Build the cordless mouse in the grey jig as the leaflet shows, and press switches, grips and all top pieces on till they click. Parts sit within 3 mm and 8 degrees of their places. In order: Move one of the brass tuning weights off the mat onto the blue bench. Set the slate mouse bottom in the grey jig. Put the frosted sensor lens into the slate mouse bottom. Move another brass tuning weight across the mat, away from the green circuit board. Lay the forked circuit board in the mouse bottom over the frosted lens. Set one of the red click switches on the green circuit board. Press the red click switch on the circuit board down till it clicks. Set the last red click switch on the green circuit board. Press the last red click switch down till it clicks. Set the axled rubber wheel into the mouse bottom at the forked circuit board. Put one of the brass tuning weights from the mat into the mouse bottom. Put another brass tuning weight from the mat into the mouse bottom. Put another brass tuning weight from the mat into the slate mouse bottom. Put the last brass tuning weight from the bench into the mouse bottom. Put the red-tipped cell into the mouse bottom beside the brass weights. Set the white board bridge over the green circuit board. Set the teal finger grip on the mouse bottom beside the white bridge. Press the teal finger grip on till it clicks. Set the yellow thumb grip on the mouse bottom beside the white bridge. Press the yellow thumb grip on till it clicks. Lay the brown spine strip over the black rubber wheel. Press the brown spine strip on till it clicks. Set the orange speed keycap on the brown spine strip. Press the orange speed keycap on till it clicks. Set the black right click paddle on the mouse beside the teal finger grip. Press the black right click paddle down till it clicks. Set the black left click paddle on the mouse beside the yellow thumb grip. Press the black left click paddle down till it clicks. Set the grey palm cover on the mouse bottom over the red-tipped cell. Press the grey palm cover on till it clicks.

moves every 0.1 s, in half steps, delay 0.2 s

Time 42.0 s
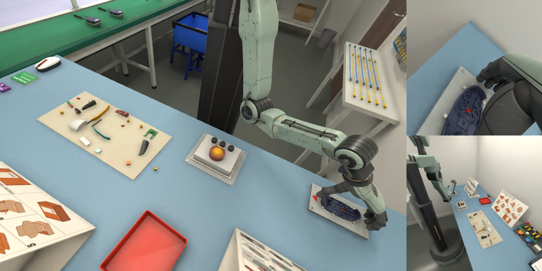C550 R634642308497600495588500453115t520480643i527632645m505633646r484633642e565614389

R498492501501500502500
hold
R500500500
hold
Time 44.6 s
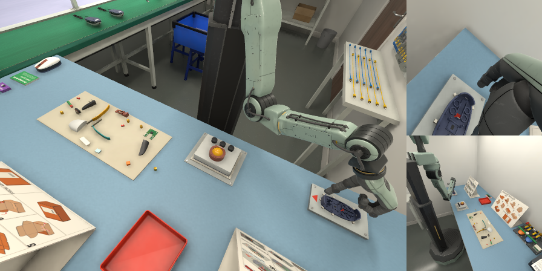C550 R634631308496600495588501453083t520487647i520625648m508553590r487548580e566608387

hold
hold
R500498500
hold
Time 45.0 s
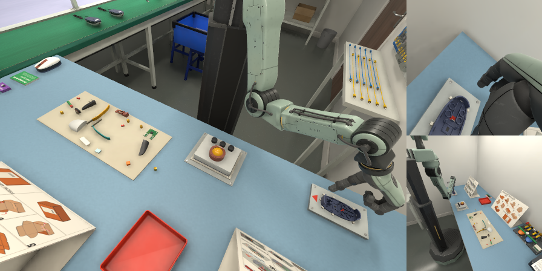C550 R634627308496600495588501453083t520487647i520625648m508553590r487548580e566604387

hold
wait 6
R475502497499502503500t500508502i500491502
R448506492497504503500t500511502i500487502
R420512486498504505500t500513501i500486501
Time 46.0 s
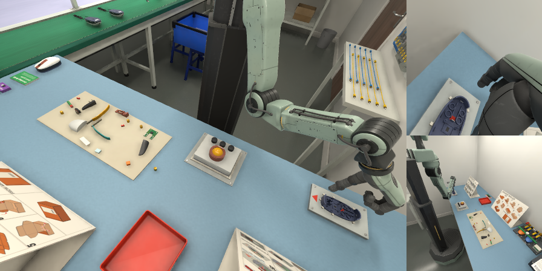C550 R634627308496600495588501453083t520487647i520625648m508553590r487548580e566604387

R398512480499504509500t500512500i500489500
R389512479499504509500t500509500i500490500
R388508481501504508500t500509500i500490495
R387506484501504508500t500508497i500489489
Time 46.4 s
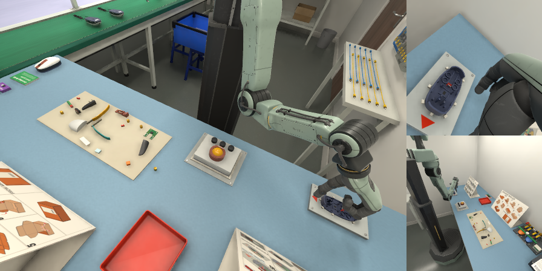C550 R617629305492600494587504451060t520501649i520609650m508553590r487548580e560606389

R385506487501504508500t500510490i501490484
R384506489503502507500t501510485i502491486
R384506494503502507500t502509483i502491492
R385506496502504506500t502508489i502491497
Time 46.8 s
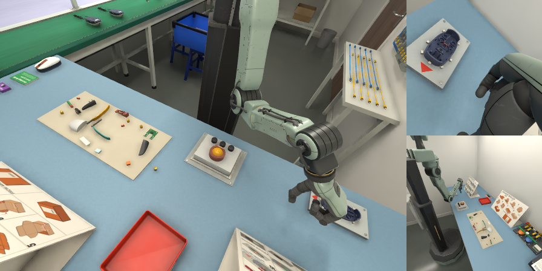C550 R589631301487599495585509448038t520516643i521592636m508553590r487548580e552607391

R386504499504504505500t501509494i501494499
R385504502504502505500t500510499i501495500
R384504504504502505500i500495500
R384504506t500503500
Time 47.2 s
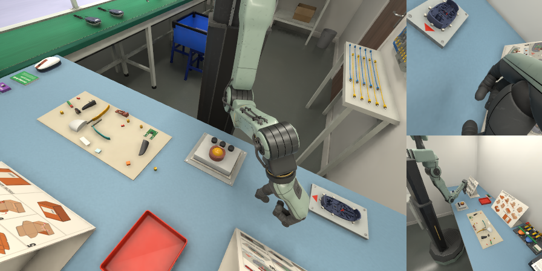C550 R566632300484599497584512446023t522525629i523582630m508553590r487548580e545608391

R385504508503504503500
R384506511t500501500
R385504514503504501500t500503500
R384504517503504501500t500499500i500499500m500500499
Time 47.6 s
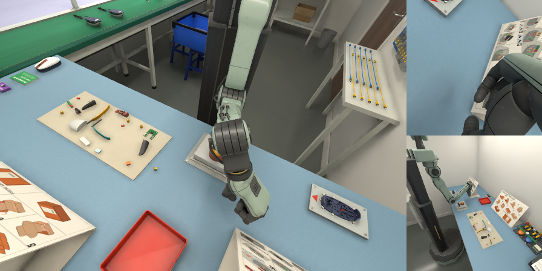C550 R540633302482598499582514445014t522532629i523578630m508553590r487548580e538607391

R385504519503504501500t500501499i500497499m500500498r500500498
R386504521503504501500t500500499i500499500m500499500r500500499
R387504525502504499500t500504499i500498499m500500499
R388504526502504499500t500501500i500502500m500500501r500500501
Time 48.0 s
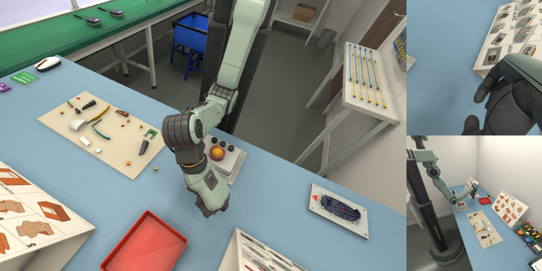C550 R512634306483599501581515443012t522533628i524576630m508553589r487548579e530606390

R388504531502504499500t500501501
R388504533501504497500
R389506535501504497500
R390506538499504498500
